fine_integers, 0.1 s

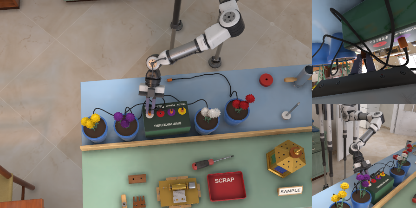R 910 -211 126, 79 2 -62, -2 100 0, 13. Camera 1477 -123 1702, -36 -4 -93, -14 99 1
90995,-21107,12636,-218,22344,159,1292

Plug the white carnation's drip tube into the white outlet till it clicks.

91011,-21109,10954,-199,22531,151,35
